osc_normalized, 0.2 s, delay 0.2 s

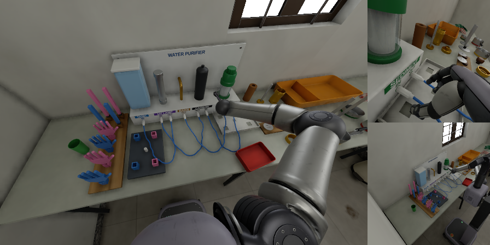R 562 -358 83, 50 1 -87, 0 -100 0, 32, tips 13 8 105, 13 70 106, 5 37 63, -8 34 56. Base. Head -11 53. Camera 124 -17 623, 59 -11 -80, -19 -98 0

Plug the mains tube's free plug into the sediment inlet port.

[-0.125, 0.030, 0.082, 0.000, 0.000, 0.000, 0.21, 0.000, 0.000, 0.000, 0.000, 0.000, 0.000, 0.000, 0.000, 0.000, 0.000, 0.000, 0.000, 0.000, 0.000, 0.000, 0.000, 0.000]
